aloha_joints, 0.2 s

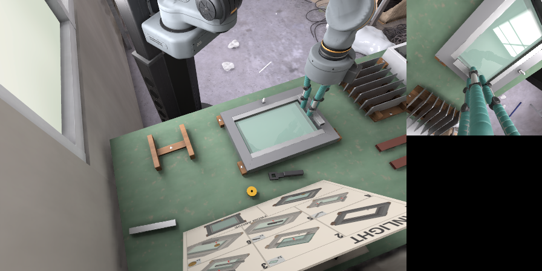R joints -6 4 28 115 -14 39 25, 565 22 67, 6 -3 -100, -50 -87 0, 24. Torso joints 761. Base. Camera 640 -485 661, -39 33 -86, 75 66 -9
[-0.109, 0.065, 0.481, 2.014, -0.239, 0.685, 0.438, 0.19, 0.761, 0.000, 0.000, 0.000]

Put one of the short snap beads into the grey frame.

[-0.106, 0.067, 0.497, 2.013, -0.235, 0.668, 0.439, 0.11, 0.761, 0.000, 0.000, 0.000]
